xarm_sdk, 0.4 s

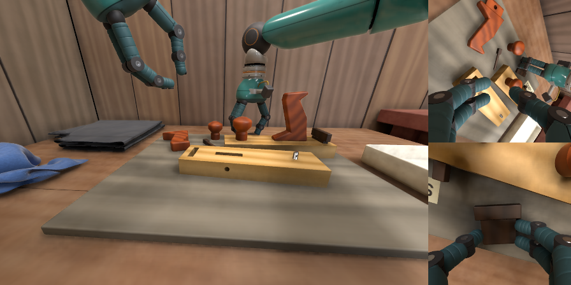R 606 -153 33, 0 0 -100, -21 98 0, 39, tips 0 -29 145, 12 27 146, -12 27 146. L 475 38 180, 37 -44 -82, 53 -63 57, 23, tips 0 21 146, 12 -19 147, -12 -19 147. Base. Head -5 20. Camera 189 -9 154, 94 -9 -34, -10 -100 0
right.set_servo_cartesian([605.5, -153.1, 32.7, 179.7, 0.0, -167.9])
right.set_gripper_position(261)
right.move_thumb(0.0, -29.0, 145.0)
right.move_index(11.5, 26.8, 146.1)
right.move_middle(-11.5, 26.7, 146.2)
left.set_servo_cartesian([475.3, 38.1, 180.1, 144.9, 0.3, 40.0])
left.set_gripper_position(156)
left.move_thumb(0.0, 20.7, 145.7)
left.move_index(11.5, -19.5, 146.9)
left.move_middle(-11.5, -19.5, 146.9)
base.move(0.0, 0.0, 0.0)
head.move(-5.5, 19.9)

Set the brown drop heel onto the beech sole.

right.set_servo_cartesian([599.6, -136.1, 72.3, 174.9, -4.4, -175.0])
right.set_gripper_position(160)
right.move_thumb(0.0, -18.5, 142.4)
right.move_index(11.5, 19.8, 144.4)
right.move_middle(-11.5, 19.1, 144.4)
left.set_servo_cartesian([475.4, 39.0, 180.1, 144.6, 0.6, 40.5])
left.set_gripper_position(155)
left.move_thumb(0.0, 21.0, 145.2)
left.move_index(11.5, -19.3, 147.0)
left.move_middle(-11.5, -19.3, 147.0)
base.move(-0.1, -0.1, 0.0)
